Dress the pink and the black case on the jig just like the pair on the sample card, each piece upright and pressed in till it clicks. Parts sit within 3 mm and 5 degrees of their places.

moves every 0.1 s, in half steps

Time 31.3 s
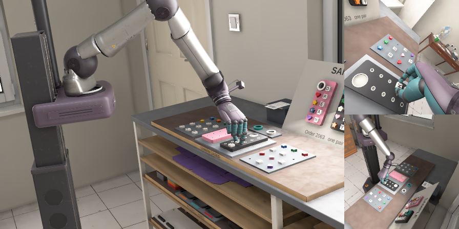C517 R544644631500600500549500413006t515531624i516559626m507545562r490542556l478541551e489522618

hold
R498500498
hold
hold
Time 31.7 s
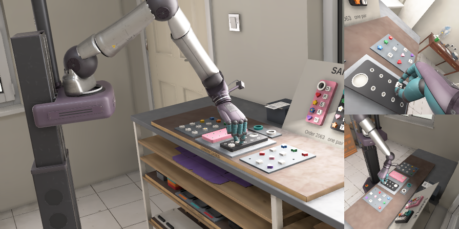C517 R544644631500600500549500413006t516532624i516560626m507545562r490543556l478542551e489522618

Rt500504499i500496499
Rt499500500i500501500
Rt500498500i500502500
Rt500496500i500504500
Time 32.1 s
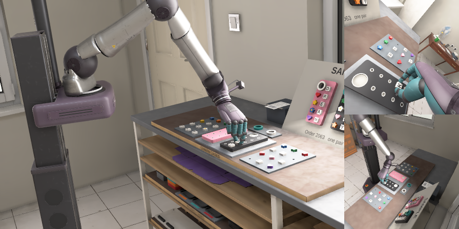C517 R544644631500600500549500413008t516531625i515561626m507545562r490543556l478542551e489522618

Rt500495500i500507500m500500502r500499502l500499501
Rt499496500i499505500m500497504r500500504l501498505
Rt499500500i499502499m500499505r500499503l500499503
Rm500498505r500497504l501498503
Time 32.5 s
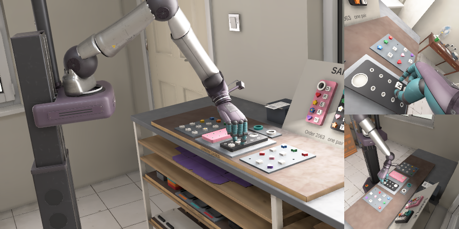C517 R544645631500600500549500413014t516526625i515567626m507543566r490542559l478540555e489522618

Rm499500507r500498504l501498503
Rr500498504
R498498498r500500502
Ri500499500m500501502r500500502l500500502
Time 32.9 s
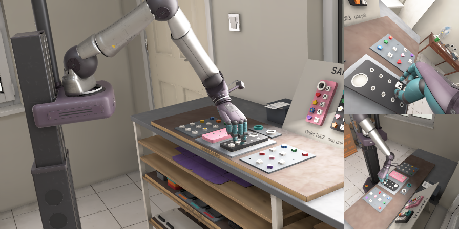C517 R544645631500600500549500413013t515527625i515567625m506543573r490540564l479538558e489522618

R498490498
R498478500r500500502
R495470505l500501501
R489474516
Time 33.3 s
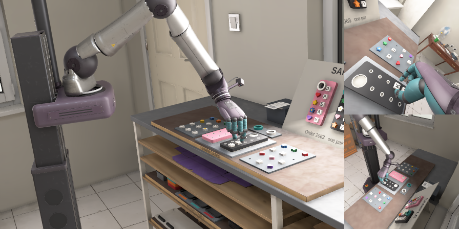C517 R543641631500600500549500413013t515527625i515567625m506543574r490540566l478539560e488520618

R486484521
hold
hold
hold
hold
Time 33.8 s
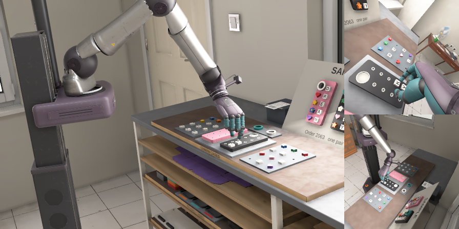C517 R542640634500600500549500413013t515527625i515567625m506543574r490540566l478539560e487518619

R493502505
R488506510
R486510511
R491512504
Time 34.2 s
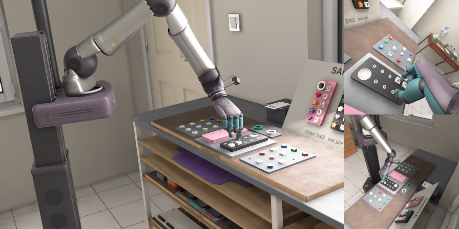C517 R541641635500600500549500413013t515527625i515567625m506543574r490540566l478539560e488518620

R496514499
R498516498
R498518500
R498522500
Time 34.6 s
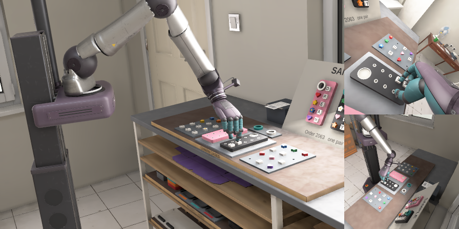C517 R541643635501600499549499413012t515527625i515566625m506543574r490540566l478539560e489520620

R496522503
R496520503
hold
Ri500503502
hold
R496516503i500504502
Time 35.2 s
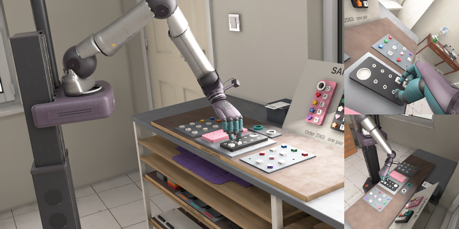C517 R541643635502600499548498412011t515527625i515564625m506543574r490540566l478539560e489520621

R496504503
R498488500i500505502
R504478481
R516470454
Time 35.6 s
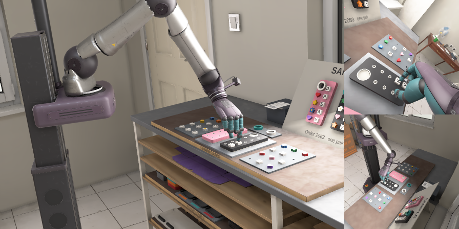C517 R541641634500600500549500413014t515527625i515569627m506544574r490540566l478539560e488519620

R526474422i500498499
R535482398
R541494382
R544500378
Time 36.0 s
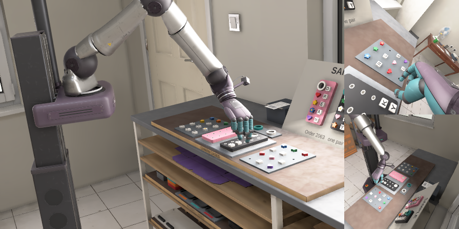C517 R548638616500600500549500413013t515527625i515567626m506544574r490540566l478539560e485517612

R542508380
R539518387
R530534413e506544458
R518548446
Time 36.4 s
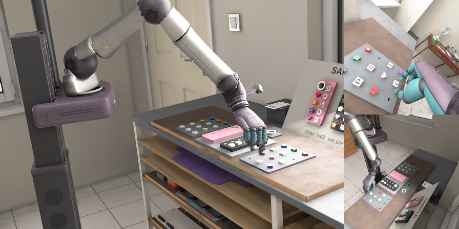C517 R555643598499600500549501413013t515527625i515567626m506544574r490540566l478539560e484522604

R507538474
R500520492
hold
hold
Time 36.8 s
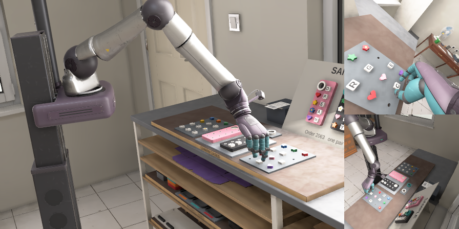C517 R555646596500600500549500413013t515527625i515567626m506544574r490540566l478539560e485526602

hold
hold
R500510500
R500520498
R500522498
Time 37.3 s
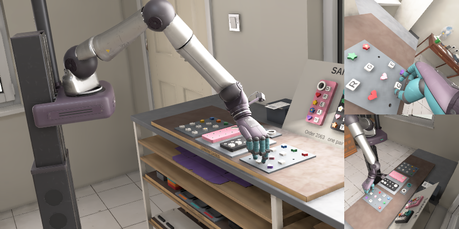C517 R556649596500600500549500413013t515527625i515567626m506544574r490540566l478539560e486528602

R498514498
R498504500
hold
hold
Rt500505500i500495500
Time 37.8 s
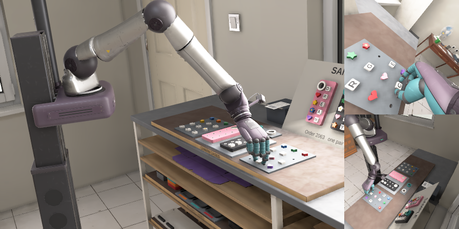C517 R556649596500600500549500413012t515527625i515566626m506544574r490540566l478539560e487529602

hold
Rt500505500i501494500
Rt499500500i501492500
Ri501492499
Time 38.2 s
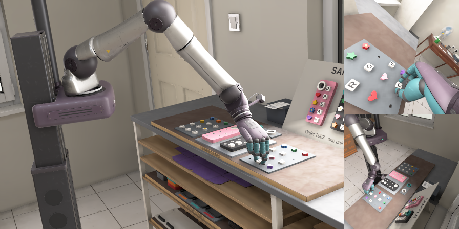C517 R556649595500600500549499413008t515530625i516563627m506544574r490540566l478539560e487529602

Rt500500499i501491499
Rt501503499i501493499
Rt501508498i501492497m500500499r500501499l500500499
Rt501512497i502488496m500500497r500500497l501500497
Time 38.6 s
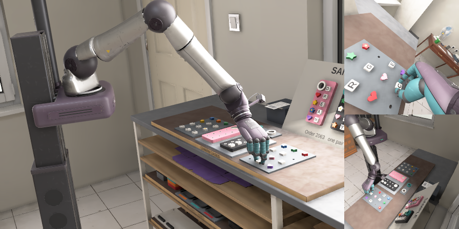C517 R556649595500600500549499413006t515530624i516559626m506544573r490540565l478539559e487529602

hold
Rm500500497r500500497l501501497
Rt501510498m500500497r500500497
Rm500500497r500500497l500500498
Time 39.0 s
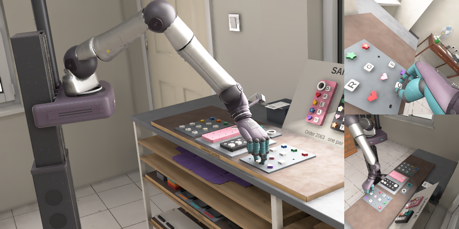C517 R556649595500600500549499413005t515531624i516559626m506544569r490540561l479540556e487529602

Rm500500497r500500497l500500498
hold
Rm500500497r500501497l500501498
R496502503
R496496503m500500497l500501498
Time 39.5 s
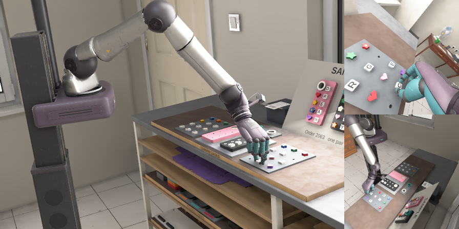C517 R556649595500600500549499413005t515531625i516559626m506544566r490541558l479541553e487529602

R497484505r499501499l500501498
R498462511
R500444522m500501498r500501499
R504444554
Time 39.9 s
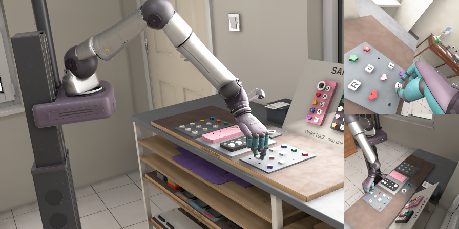C517 R556644597500600500549500413006t515531625i516559626m506544563r490542557l478542551e485525603

R506454584
R503474611r499501499
R495486621
R480496620
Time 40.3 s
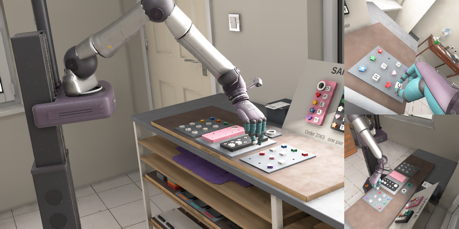C517 R556639614500600500549500413006t515531625i516559626m506545562r490542556l478542551e487521610

R469500614
R463508595
R467516571
R480522543
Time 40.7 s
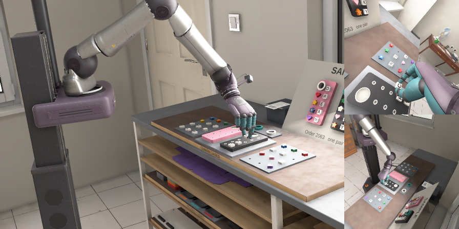C517 R552639630500600500549500413006t515531625i516559626m506545562r490542556l478542551e489521619

R490522522
hold
R498506502
hold
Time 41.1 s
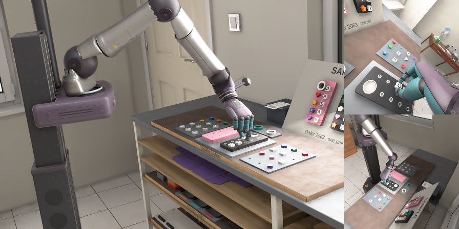C517 R550643634500600500549500413006t515531625i516559626m506545562r490542556l478542551e491523621

hold
R500502500500502500500
R500506500500504500500
R500508502
R498508500
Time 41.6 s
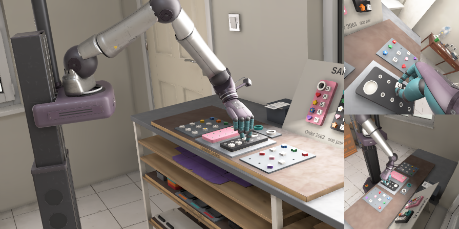C517 R550643634500600500547500412006t515531625i516559626m506545562r490542556l478542551e491524621

R498506500
hold
hold
hold
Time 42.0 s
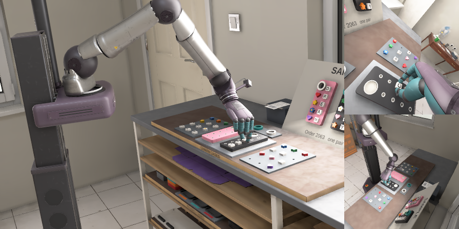C517 R550644635500600500547500412006t515531625i516559626m506545562r490542556l478542551e492525621

R498500498500504500500
R498500498500506500500
hold
hold
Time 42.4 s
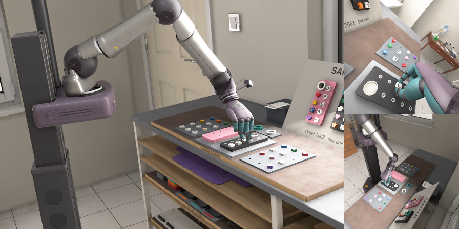C517 R550645635500600500545500411006t515531625i516559626m506545562r490542556l478542551e492525622

hold
Rt501505499i501495499
Rt500499500i500499500
Rt500498500i500502500
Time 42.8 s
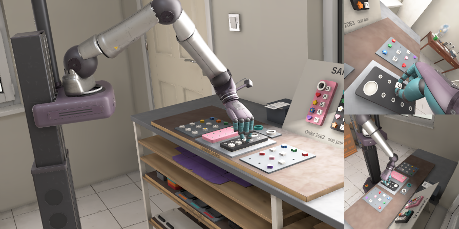C517 R550645635500600500545500411008t515529625i516560627m506545562r490542556l478542551e492525622

Rt500496500i499504500
Rt500494500i499509499m500500502r500499502l500499501
Rt500496500i499508499m500497504r500498506l501497503
Rt500501500m500500505r500499505l500499504
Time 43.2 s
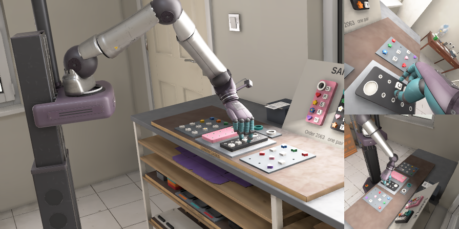C517 R550645635500600500545500411016t515524625i515568626m507543565r490541560l478540553e492525622

Ri499500500m500498505l500499503
Ri500498500m500500506r500500502l500501504
Rm500500503r500500502
Rm500500502r500500502
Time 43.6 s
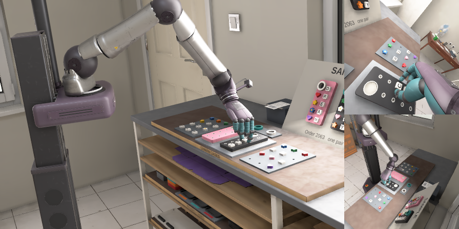C517 R550645635500600500545500411013t515527625i515567626m507543571r490541563l478541558e492525622

Rm500500502r500500502l500500501
R498490500r500500502
R498476500m500500502r500500502
R495470505m500501502l501499501
R489474516r500499501
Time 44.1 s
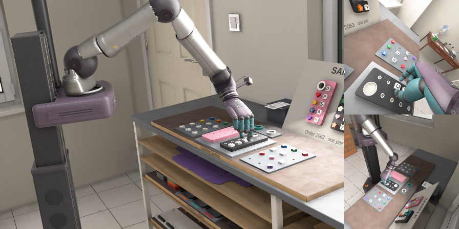C517 R550642635500600500545500411013t515527625i515567626m507543573r490541565l478540558e491523622

R486484523
Rl501499501
hold
hold
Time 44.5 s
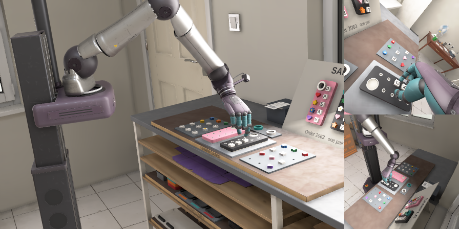C517 R549640638500600500545500411013t515527625i515567626m507544574r490540566l479539560e490522623

hold
R491504506
R486508511
R486512511
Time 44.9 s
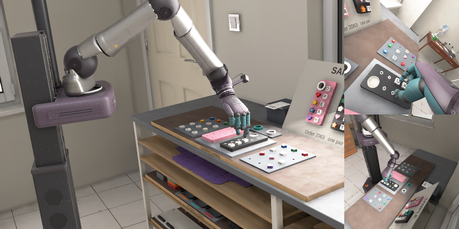C517 R547641639500600500545500411013t515527625i515567626m507544574r490540566l479539560e490522623

R493512505
R496514501
R498516498
R498518498
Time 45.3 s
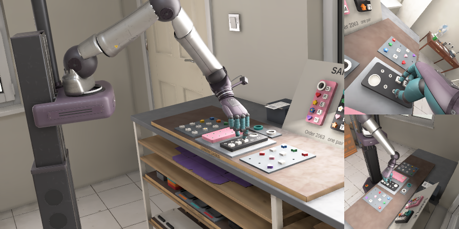C517 R547642639500600500545500411013t515527625i515566625m507544574r490540566l479539560e491523624

R496524501
R496524501
hold
Ri500503501
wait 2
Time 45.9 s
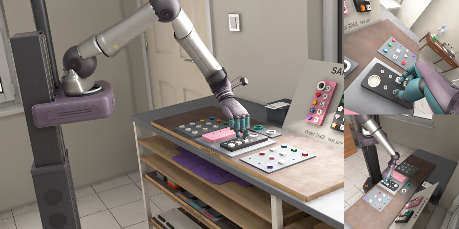C517 R547643639501600498545498410012t515527625i515564624m507544574r490540566l479539560e492524625

R494504503i499504502
R495488505
R490478520i499504502
R483470538e493484507
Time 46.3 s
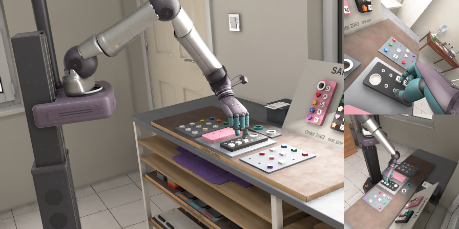C517 R547641641500600500545500411014t515527625i514569627m507544574r490540566l479539560e491522625

R473474570502498500500i500499499e499488525
R467484592i501497499
R464494609
R463498613500498500500
